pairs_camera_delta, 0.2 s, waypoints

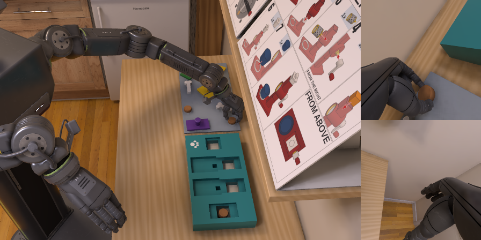R -156 174 748, 0 66 76, 87 37 -32, 81, tips 13 -10 103, 18 89 104, 3 90 105, -11 90 102, -24 88 86. L 195 -3 1416, 0 66 75, -94 -25 22, 14, tips 12 -20 104, 13 -57 105, 5 -37 56, -8 -34 51, -18 -33 46. Base. Camera 1093, 0 -65 -76

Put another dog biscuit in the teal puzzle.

R: position x=+0 y=+0 z=+0 rotation rx=+0.1 ry=+0.0 rz=+0.0 | L: position x=-1 y=-3 z=-7 grip=-2 thumb thumb_x=+0 thumb_y=-2 thumb_z=+0 index index_x=+0 index_y=+1 index_z=+0 middle middle_x=+0 middle_y=+0 middle_z=+2 ring ring_x=+0 ring_y=+0 ring_z=+1 little little_x=+0 little_y=+0 little_z=+1 | base forward=+0 left=+0 turn_left=+0.0
